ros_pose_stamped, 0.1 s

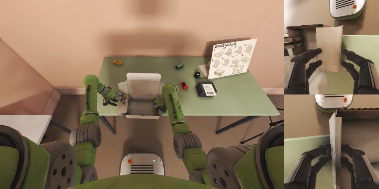R 483 -134 26, 1 12 -99, 6 99 12, 7, tips 18 -8 145, 18 15 146, -18 16 145, -18 -7 145. L 497 162 101, -2 -49 -87, 4 87 -49, 52, tips 19 34 146, 18 -34 147, -18 -34 147, -18 34 147. Base. Head 0 57. Camera 102 0 816, 54 0 -84, 0 -100 0
right_pose: {position: {x: 0.4827, y: -0.1339, z: 0.0256}, orientation: {x: 0.028, y: 0.998, z: 0.061, w: 0.003}}
right_gripper: {position: 0.0070}
right_thumb: {thumb_x: 0.0184, thumb_y: -0.0079, thumb_z: 0.1454}
right_index: {index_x: 0.0184, index_y: 0.0151, index_z: 0.1455}
right_middle: {middle_x: -0.0184, middle_y: 0.0158, middle_z: 0.1451}
right_ring: {ring_x: -0.0184, ring_y: -0.0065, ring_z: 0.1448}
left_pose: {position: {x: 0.4966, y: 0.1621, z: 0.1009}, orientation: {x: -0.020, y: -0.967, z: 0.254, w: 0.007}}
left_gripper: {position: 0.0518}
left_thumb: {thumb_x: 0.0186, thumb_y: 0.0343, thumb_z: 0.1462}
left_index: {index_x: 0.0184, index_y: -0.0335, index_z: 0.1467}
left_middle: {middle_x: -0.0184, middle_y: -0.0338, middle_z: 0.1467}
left_ring: {ring_x: -0.0184, ring_y: 0.0338, ring_z: 0.1467}
base: {forward: 0.0000, left: 0.0000, turn_left: 0.000}
head: {pan: 0.000, tilt: 0.999}

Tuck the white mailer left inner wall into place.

right_pose: {position: {x: 0.4829, y: -0.1335, z: 0.0251}, orientation: {x: 0.028, y: 0.998, z: 0.061, w: 0.002}}
right_gripper: {position: 0.0000}
right_thumb: {thumb_x: 0.0184, thumb_y: -0.0070, thumb_z: 0.1451}
right_index: {index_x: 0.0184, index_y: 0.0121, index_z: 0.1445}
right_middle: {middle_x: -0.0184, middle_y: 0.0119, middle_z: 0.1435}
right_ring: {ring_x: -0.0184, ring_y: -0.0035, ring_z: 0.1435}
left_pose: {position: {x: 0.4975, y: 0.1727, z: 0.0883}, orientation: {x: -0.020, y: -0.920, z: 0.390, w: 0.008}}
left_gripper: {position: 0.0528}
left_thumb: {thumb_x: 0.0186, thumb_y: 0.0347, thumb_z: 0.1463}
left_index: {index_x: 0.0184, index_y: -0.0342, index_z: 0.1467}
left_middle: {middle_x: -0.0184, middle_y: -0.0344, middle_z: 0.1467}
base: {forward: 0.0000, left: -0.0001, turn_left: 0.000}
